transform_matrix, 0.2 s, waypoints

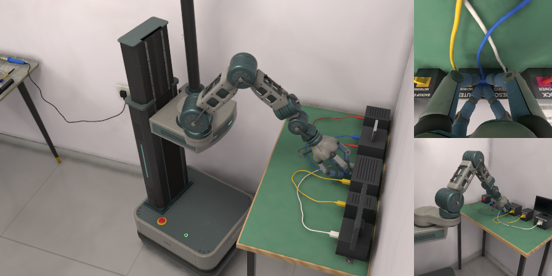R 696 88 60, 69 19 -70, 29 81 51, 12, tips 0 -20 157, 22 0 157, 0 10 153, -11 0 153. Camera 1088 -1202 1401, -47 58 -67, 81 59 -6
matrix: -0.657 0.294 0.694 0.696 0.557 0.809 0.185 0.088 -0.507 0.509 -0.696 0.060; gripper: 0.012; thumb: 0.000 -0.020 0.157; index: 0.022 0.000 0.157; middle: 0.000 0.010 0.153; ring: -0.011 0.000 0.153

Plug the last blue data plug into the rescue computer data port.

matrix: -0.657 0.294 0.695 0.702 0.558 0.809 0.185 0.089 -0.508 0.509 -0.695 0.061; gripper: 0.000; thumb: 0.000 -0.012 0.154; index: 0.008 0.002 0.150; middle: 0.000 0.008 0.152; ring: -0.009 0.000 0.152
